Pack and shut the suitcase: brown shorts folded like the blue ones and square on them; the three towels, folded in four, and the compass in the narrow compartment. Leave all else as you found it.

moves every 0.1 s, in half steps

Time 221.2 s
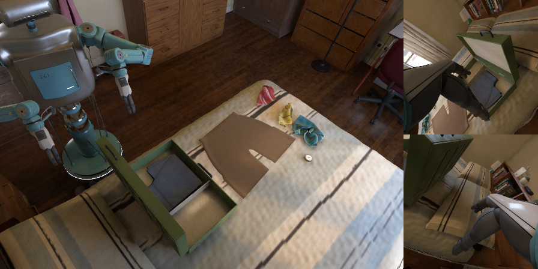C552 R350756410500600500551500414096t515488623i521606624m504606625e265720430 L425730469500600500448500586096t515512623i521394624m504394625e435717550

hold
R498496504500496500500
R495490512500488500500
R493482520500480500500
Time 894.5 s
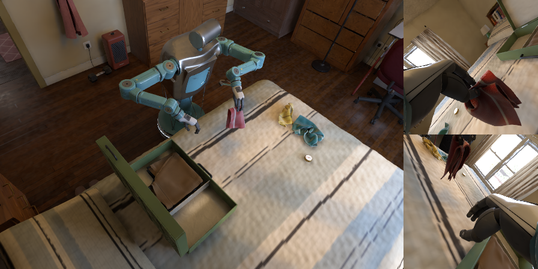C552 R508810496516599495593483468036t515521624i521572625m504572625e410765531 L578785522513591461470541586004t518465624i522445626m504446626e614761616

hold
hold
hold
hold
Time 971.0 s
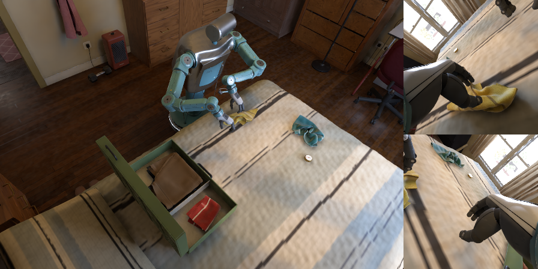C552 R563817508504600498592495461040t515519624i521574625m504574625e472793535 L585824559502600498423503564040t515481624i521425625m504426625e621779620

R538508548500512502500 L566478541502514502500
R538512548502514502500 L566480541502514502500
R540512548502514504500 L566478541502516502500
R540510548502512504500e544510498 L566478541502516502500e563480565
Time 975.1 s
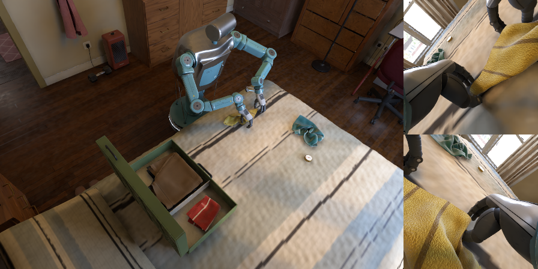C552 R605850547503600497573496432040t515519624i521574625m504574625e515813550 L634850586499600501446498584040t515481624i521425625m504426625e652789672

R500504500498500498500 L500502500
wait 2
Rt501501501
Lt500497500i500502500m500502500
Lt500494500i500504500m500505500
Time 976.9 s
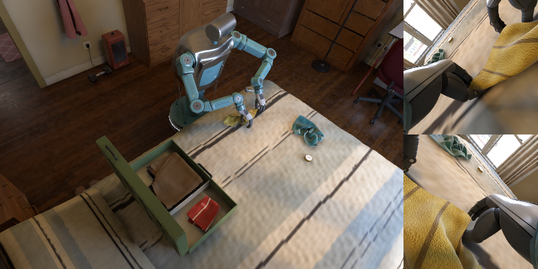C552 R605850548503600497573495432040t515519624i521574625m504574625e514813550 L634850586499600500446500584006t515464625i521441625m504446625e652790673

R502504500 Lt500494500i500504500m500505500
Lt500494500i500505500m500505500
Lt500492499i500505500m500506499
Rt502502501 Lt500491499i500505500m500506499
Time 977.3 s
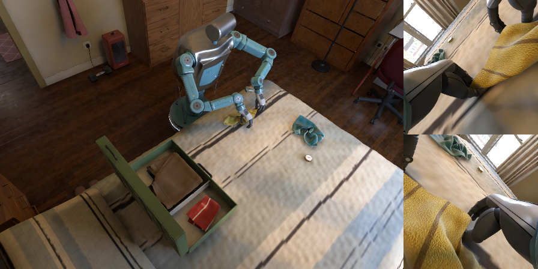C552 R605850547503600497573495432040t515519624i521574625m504574625e514813550 L634850586499600500446500584001t515463626i521445626m504449627e652790673

Lt500494499i500506500
Lt500495498i500507498m501503498
Lt500492497i500504498m501504498
L500504502t501484495i500507497m501506497
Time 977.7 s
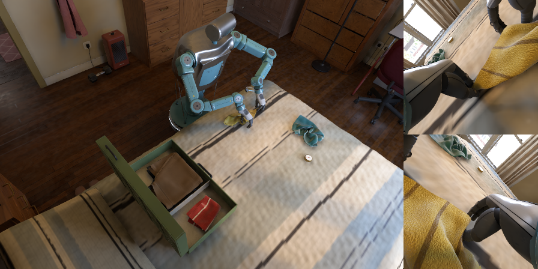C552 R605849547503600497573495432040t515519625i521574625m504574625e515813550 L634850586499600499446500584000t515464626i521449626m504450626e652790673

Lt502477493i499510496m501508497
Rt502502499 Lt502472491i499512495m501509496
R500504500 L500504500
Lm500509495
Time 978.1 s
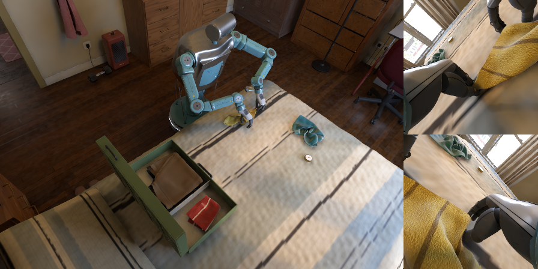C552 R605850547503600497573495432040t515520624i521574625m504574625e514813550 L634850586499600500446500584000t516462626i522450626m505451627e652790673

R502502500 Lt501473490i498513494
R502502500 L500504500
hold
R500504500 L500504500
hold
R502504500 Li494514494
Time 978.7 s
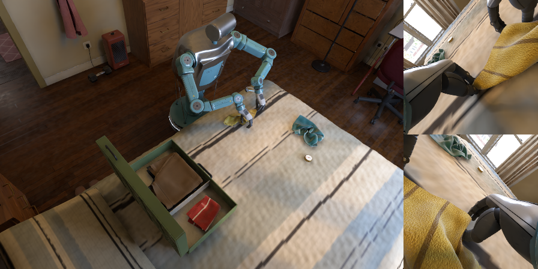C552 R605850547503600496573495432039t515520624i521574625m504574625e514813550 L634850586499600500446500584000t516458625i526448626m505457623e652790673

hold
Li495515494
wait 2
Rt502501501 L502506500
Lm500502499
L502504502
hold
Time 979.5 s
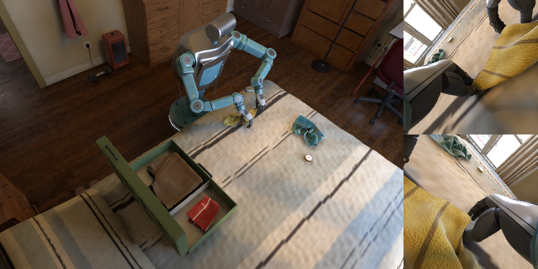C552 R605850547503600497573495432040t515520625i521574625m504574625e515813550 L634850586499600499446500584000t514458625i522447626m505457623e652790673

hold
hold
L506498502
Rt501501499 L512492505
L518486507500498498500
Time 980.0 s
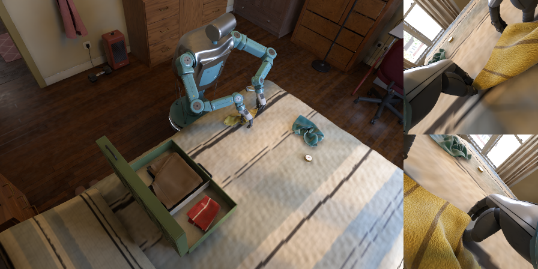C552 R605850547503600497573495432040t515520625i521574625m504574625e515813550 L635849586499600500446500584000t514458625i521447626m505457623e652789673

L520480509
L520476509500500498500
L520476509502500498500
Rt502501500 L523482511
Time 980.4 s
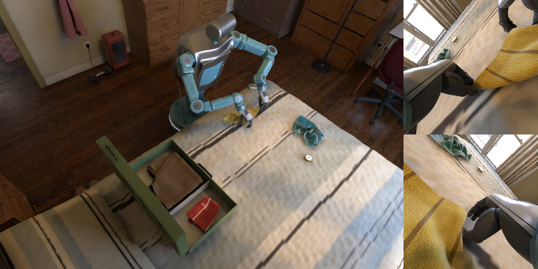C552 R605850547503600497573495432040t515519624i521574625m504574625e515813550 L640844589501600500445500584000t515457625i521447626m505457623e653787676

L525484511
L527486511
L528486509
L524490509
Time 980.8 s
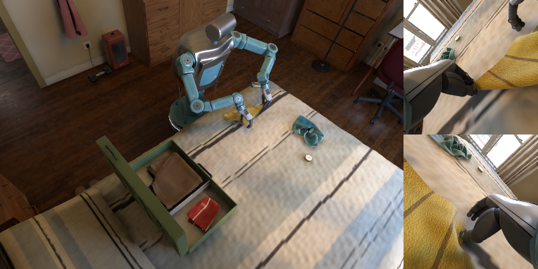C552 R605850547503600497573495432040t515519624i521574625m504574625e514813550 L645841591501600500445500584000t515457625i521447626m505457623e654784680

Rt502501501 L518492507
L510496504
hold
hold
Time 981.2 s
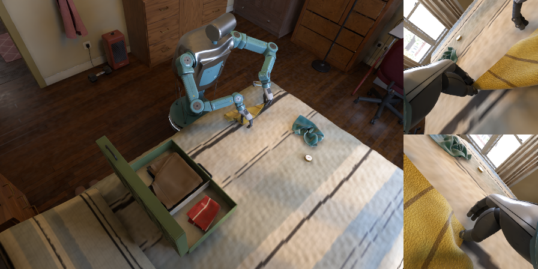C552 R605850547503600497573495432040t515520625i521574625m504574625e515813550 L647840592501600501445500584000t515457625i521447626m505457623e655783682

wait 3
Rt502501500
L502500500
Rt502501499 L506500502
L508500504498502502500
L508498506
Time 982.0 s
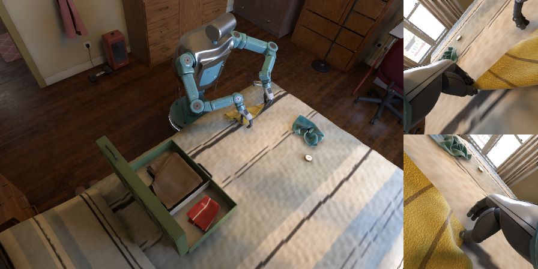C552 R605850547503600497573495432040t515519624i521574625m504574625e515813550 L648840592500600500446500584000t515457625i521447626m505457623e655783683

L506498504
L504500502
hold
hold
Rt501501501
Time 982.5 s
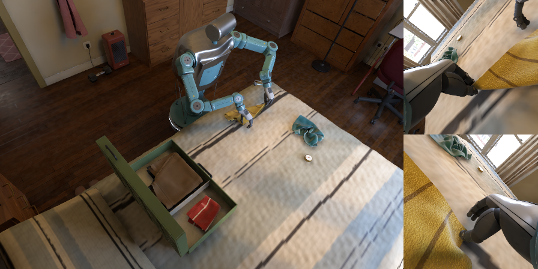C552 R605850547503600497573495432040t515519624i521574625m504574625e514813550 L648840593500600500446500584000t515457625i521447626m505457623e655783684

R500498502500500500500t500504501i500496500m500495500
R500494504502500500500
R500494508t500501500i500500501m500499500
R495496512502500502500t500506499i500497500m500498500
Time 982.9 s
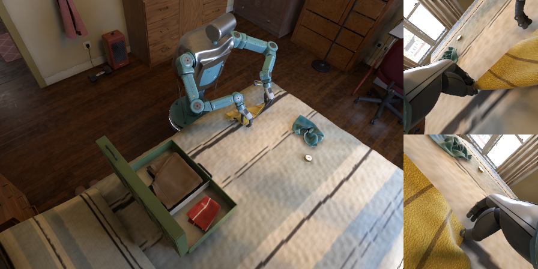C552 R605849549503600498573496432034t515522625i521572626m504571625e515813550 L648840593500600500446500584000t515457625i521447626m505457623e655783684

R493500514t500502500i500498500m500499500
R493500514502500502500t500504499i500497499
R491500514502500502500t500499500
R491500514502500502500
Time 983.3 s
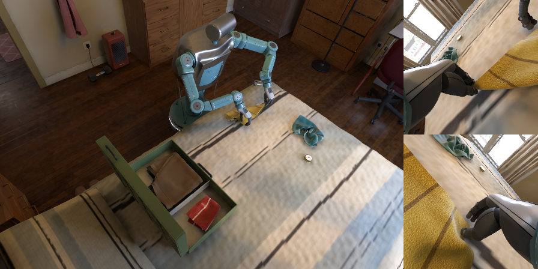C552 R603849552501600499573498432028t515526624i521569625m504569625e514814551 L648840593500600500446500584000t515457625i521447626m505457623e655783684

R494506510502500502500i500501501
R498512506
R500512502
hold
hold
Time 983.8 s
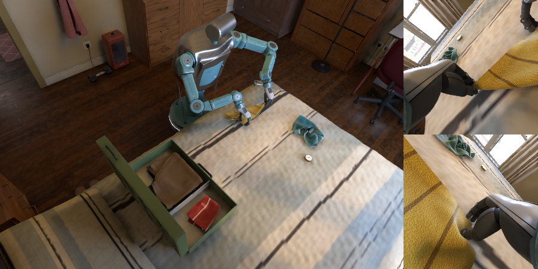C552 R603850553501600500573499432029t515525624i521570626m504569625e514815551 L648840593500600500446500584000t515457625i521447626m505457623e655783684

Rt500501501i500495500m500497500
Rt500504501i500493500m500495500
R498506500t500504500i500493499m500495500
Rt501506500i500493500m500495500
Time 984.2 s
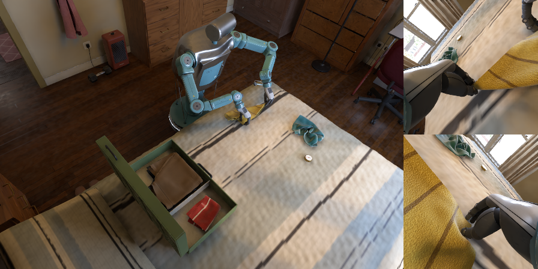C552 R603850553501600500573499432022t514527625i521563626m504565625e514815551 L648840593500600500446500584000t515457625i521447626m505457623e655783684

Rt501507500i500494500m500495500
Ri500494500m500495500
Rt501501499i500493499m500494500
Ri500493500m500494500
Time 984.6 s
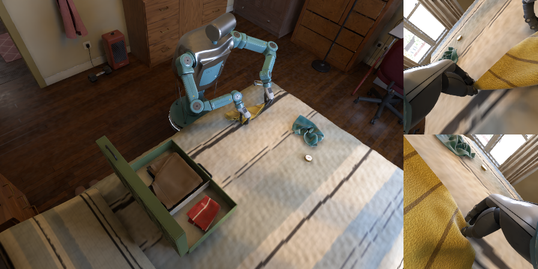C552 R603850553501600500573500432015t514528625i521557626m504559626e514815551 L648840593500600500446500584000t515457625i521447626m505457623e655783684

R500506498i500494500m500494500
Ri500493499m500494500
Ri500493498m500494500
Rm500494499
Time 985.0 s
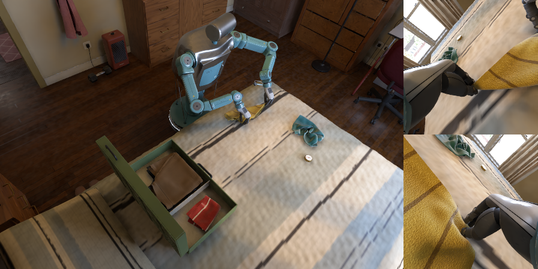C552 R603850553501600500573499432010t515527625i522551626m504552626e514815551 L648840593500600500446500584000t515457625i521447626m505457623e655783684

Rt501506499m500498499
Rt501513497i499493497m500497498 L500500500
R500508500t502520495i498489495m500496497
Rt502520494i498488495m500495497
